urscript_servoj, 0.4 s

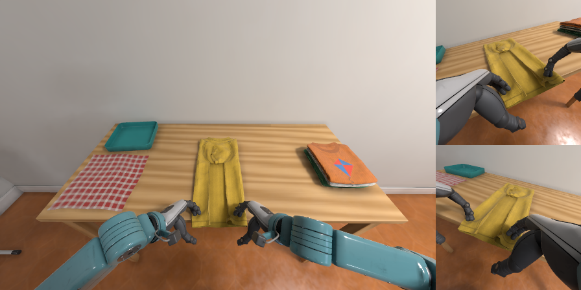R joints 34 46 -65 139 16 -70 91, 349 -65 28, -11 50 -86, 99 0 -13, 70, tips 15 4 125, 21 89 125, 4 89 125. L joints 10 33 -37 139 18 -76 65, 352 71 27, -11 -50 -86, -99 1 13, 70, tips 15 -4 125, 21 -89 125, 4 -89 125. Torso joints 252. Base. Head 0 43. Camera 173 0 531, 73 0 -68, 0 -100 0
servoj([0.5944, 0.8094, -1.1269, 2.4264, 0.2844, -1.2250, 1.5934]) # right
rq_move(68) # right
set_thumb([0.015, 0.004, 0.125]) # right
set_index([0.021, 0.089, 0.125]) # right
set_middle([0.004, 0.089, 0.125]) # right
servoj([0.1822, 0.5717, -0.6481, 2.4189, 0.3147, -1.3232, 1.1414]) # left
rq_move(70) # left
set_thumb([0.015, -0.004, 0.125]) # left
set_index([0.021, -0.089, 0.125]) # left
set_middle([0.004, -0.089, 0.125]) # left
set_torso([0.252])
set_base([0.000, 0.000, 0.0000])
set_head([0.0013, 0.7518])

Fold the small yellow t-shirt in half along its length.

servoj([0.5835, 0.8113, -1.1304, 2.4383, 0.2722, -1.2320, 1.5986]) # right
rq_move(69) # right
set_thumb([0.015, 0.005, 0.125]) # right
set_middle([0.004, 0.089, 0.126]) # right
servoj([0.1656, 0.5766, -0.6504, 2.4309, 0.3078, -1.3241, 1.1457]) # left
rq_move(69) # left
set_middle([0.004, -0.089, 0.126]) # left
